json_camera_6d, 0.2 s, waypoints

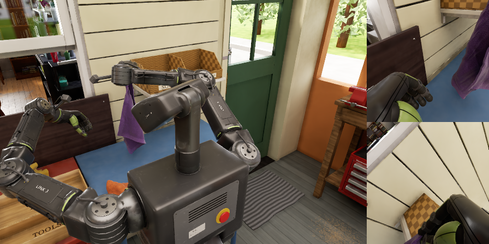R -237 -179 1066, 2 38 93, -17 -91 38, 0, tips 11 38 125, 22 48 125, 3 51 127, -12 47 122, -28 49 109. L -414 38 1075, 52 74 43, 4 48 -88, 38, tips 15 -20 124, 21 -73 125, 4 -73 125, -12 -74 122, -28 -76 109. Base. Camera 1536, -2 -89 -46
{"right": {"position": [-0.237, -0.179, 1.066], "rotation": [-0.986, 0.164, -0.042, -0.167, -0.912, 0.375], "gripper": 0.000, "thumb": [0.011, 0.038, 0.125], "index": [0.022, 0.048, 0.125], "middle": [0.003, 0.051, 0.127], "ring": [-0.012, 0.047, 0.122], "little": [-0.028, 0.049, 0.109]}, "left": {"position": [-0.414, 0.038, 1.075], "rotation": [0.855, -0.469, -0.220, 0.039, 0.482, -0.875], "gripper": 0.038, "thumb": [0.015, -0.020, 0.124], "index": [0.021, -0.073, 0.125], "middle": [0.004, -0.073, 0.125], "ring": [-0.012, -0.074, 0.122], "little": [-0.028, -0.076, 0.109]}, "base": [0.000, 0.000, 0.000]}

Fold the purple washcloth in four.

{"right": {"position": [-0.237, -0.179, 1.066], "rotation": [-0.986, 0.163, -0.042, -0.167, -0.912, 0.375], "gripper": 0.000, "thumb": [0.019, 0.074, 0.108], "index": [0.019, 0.030, 0.117], "middle": [0.005, 0.041, 0.121], "ring": [-0.012, 0.047, 0.122], "little": [-0.028, 0.049, 0.109]}, "left": {"position": [-0.396, 0.033, 1.081], "rotation": [0.775, -0.583, -0.244, 0.076, 0.470, -0.880], "gripper": 0.038, "thumb": [0.015, -0.020, 0.124], "index": [0.021, -0.073, 0.125], "middle": [0.004, -0.073, 0.125], "ring": [-0.012, -0.074, 0.122], "little": [-0.028, -0.076, 0.109]}, "base": [0.000, 0.000, 0.000]}
